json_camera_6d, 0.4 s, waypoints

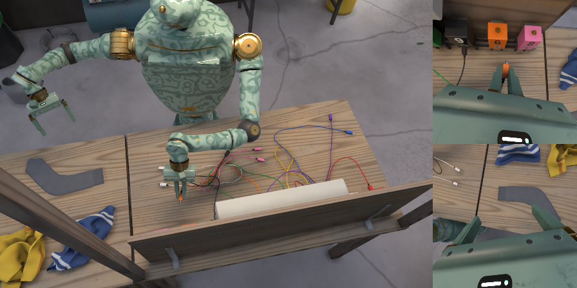R -624 -73 1262, 28 80 53, -85 47 -25, 110. L -133 192 1201, -1 90 43, -100 -2 1, 13. Base. Camera 1320, -1 -49 -87
{"right": {"position": [-0.624, -0.073, 1.262], "rotation": [0.450, 0.377, -0.809, -0.847, 0.468, -0.253], "gripper": 0.110}, "left": {"position": [-0.133, 0.192, 1.201], "rotation": [-0.019, 0.432, -0.902, -1.000, -0.017, 0.013], "gripper": 0.013}, "base": [0.000, 0.000, 0.000]}

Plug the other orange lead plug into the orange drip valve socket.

{"right": {"position": [-0.623, -0.072, 1.262], "rotation": [0.451, 0.377, -0.809, -0.847, 0.468, -0.253], "gripper": 0.110}, "left": {"position": [-0.127, 0.259, 1.264], "rotation": [0.149, 0.415, -0.898, -0.983, 0.159, -0.090], "gripper": 0.000}, "base": [0.000, 0.000, 0.000]}
